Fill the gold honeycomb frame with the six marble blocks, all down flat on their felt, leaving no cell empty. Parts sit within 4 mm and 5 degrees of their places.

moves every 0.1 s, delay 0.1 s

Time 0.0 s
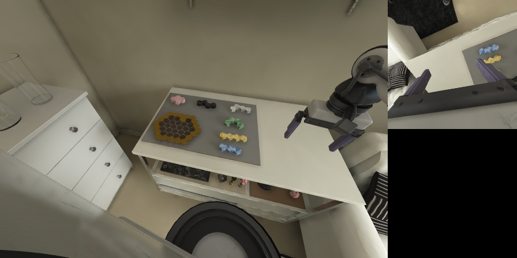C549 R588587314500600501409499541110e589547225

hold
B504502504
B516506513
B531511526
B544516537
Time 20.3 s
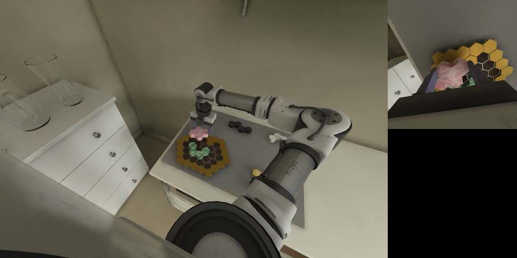C549 R512639368500600501589501454071e575564306

R498504495499500500500
hold
R500499500
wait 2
R499501500
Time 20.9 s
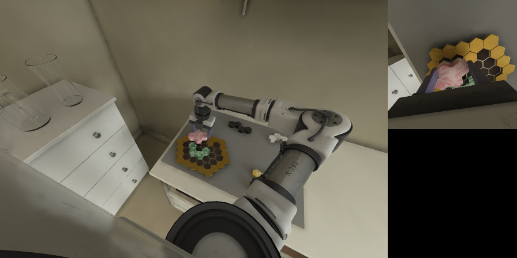C549 R512641367500600501589500454071e576565305

R499503500500499500500
R499508500
R500511500
R500512500
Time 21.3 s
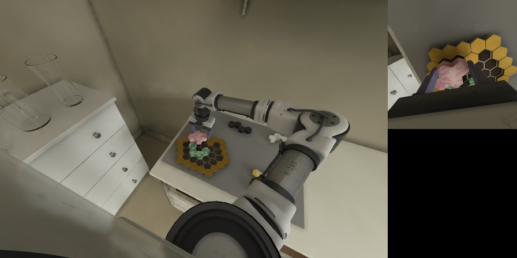C549 R511643367500600501589500455071e576566306

R500511500
R500508500
R500505500
hold
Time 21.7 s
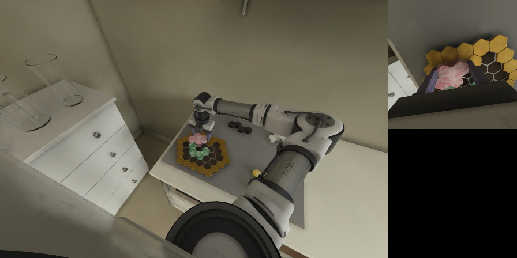C549 R511648367500600501589500455071e575568306

hold
hold
R500501499500500500510
R500501499500500500507
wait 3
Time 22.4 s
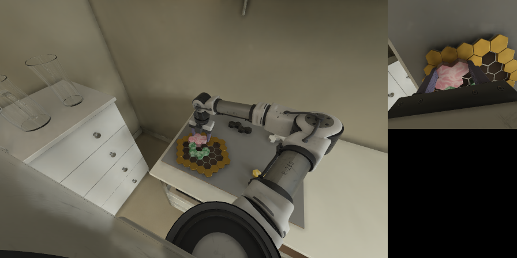C549 R511648367501600501589500455077e575569306

hold
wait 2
R500490501
R502481501500500500507
R511478501500499500500
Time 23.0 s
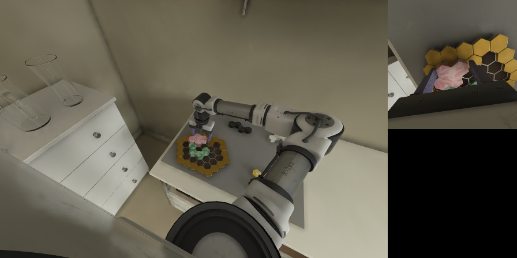C549 R511647367500600501589500455078e575568306

R524483501500497500500
R540488502499493500500
R551493503499489501500
R557497502500486501500
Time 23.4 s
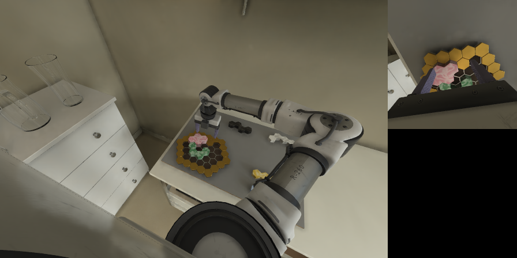C549 R520640367501600501591500459085e579564301

R559499502500484500500
R560500503500483499500
R559501503499483500500
R559501503499484500500
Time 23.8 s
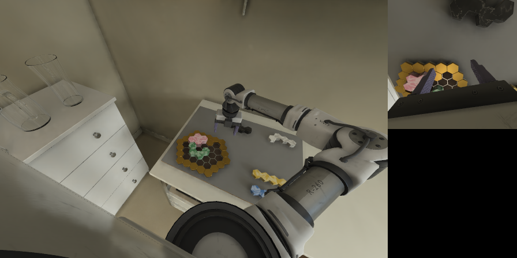C549 R545639368500600501598500480085e587565289

R559500503500484500500e509508483
R559500503500483500500e508509484
R559500502500483500500
R559500503500483500500
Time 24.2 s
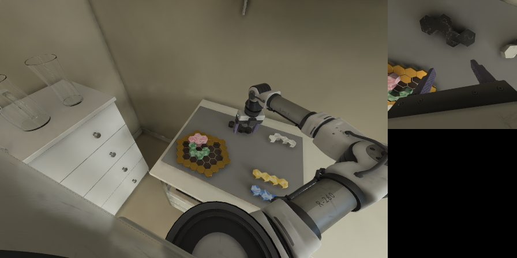C549 R569638369499600500600501503085e591568282

R559500503500483499500
R558502503500484499500
R554503503500486500500
R546506502500490500500
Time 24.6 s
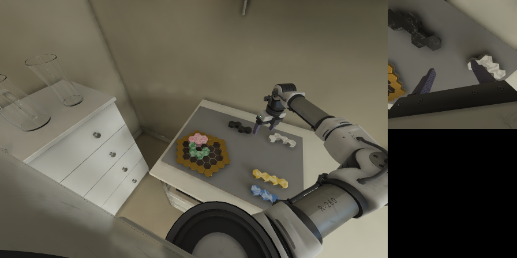C549 R594639369500600500596500527085e592570280

R536508502500494499500
R523510501500497499500
R511509501
R503506501
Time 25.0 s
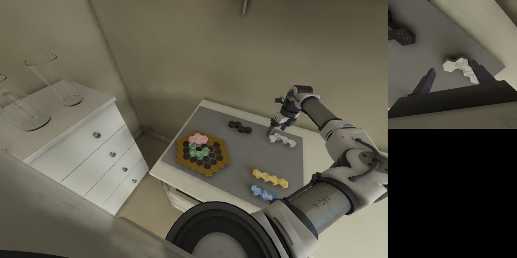C549 R609642370500600500593501537085e591574282

hold
R500500500
hold
hold
hold
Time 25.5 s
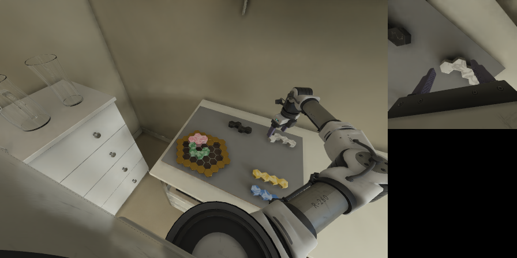C549 R610643370500600500593500537085e591574282

R501502498
R503504496
R503507496500501500500
R501509497
R500512499
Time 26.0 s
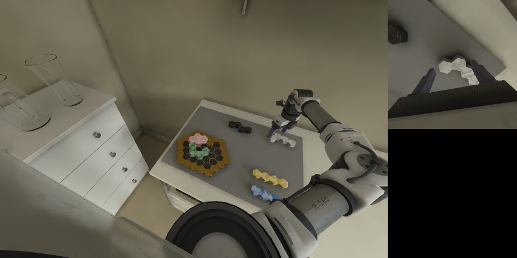C549 R611645369500600500593500536085e591575281

R500513500
R500511500
R500508500500500500460
R500504500500500500460
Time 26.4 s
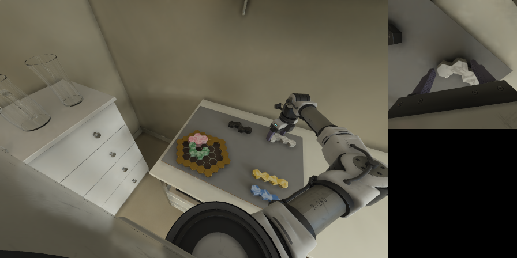C549 R611650368500600500593500536085e591577281

R500502500500500500460
R500501500500500500460
R500500500500500500460
R500500500500500500490
R500500500500500500490
R500500500500500500490
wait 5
R500494500
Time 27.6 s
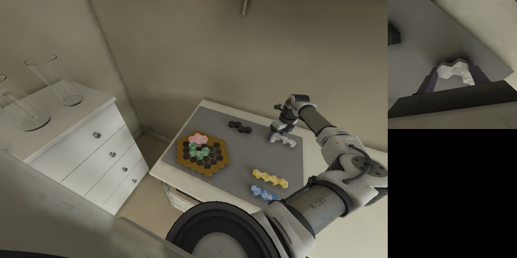C549 R611651368500600500593500536071e591578282

R499486499
R492473497
R482465495500498500500
R464470491500490500500
